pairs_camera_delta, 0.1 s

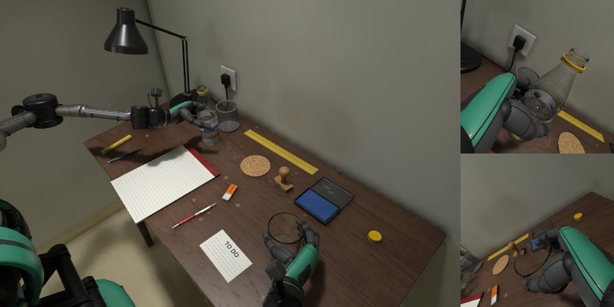R 121 177 657, -27 -36 89, 95 -26 18, 68, tips 15 8 125, 20 91 126, 4 92 125, -13 92 121, -28 91 108. L -70 -113 964, 91 39 11, -20 68 -71, 51, tips 15 -12 125, 20 -77 125, 3 -80 125, -13 -80 122, -28 -87 110. Camera 688, -8 -74 -67

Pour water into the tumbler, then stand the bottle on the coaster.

R: position x=+0 y=-10 z=-10 rotation rx=+0.0 ry=+0.1 rz=+0.0 grip=-15 thumb thumb_x=+3 thumb_y=+29 thumb_z=-4 index index_x=+0 index_y=-16 index_z=+0 middle middle_x=+0 middle_y=-7 middle_z=-1 ring ring_x=+0 ring_y=-4 ring_z=+0 little little_x=+0 little_y=+1 little_z=+0 | L: position x=-1 y=-11 z=-8 grip=-15 thumb thumb_x=+2 thumb_y=-33 thumb_z=-8 index index_x=+0 index_y=+19 index_z=-4 middle middle_x=+1 middle_y=+11 middle_z=-2 ring ring_x=+1 ring_y=+5 ring_z=+0 little little_x=+0 little_y=-2 little_z=+0
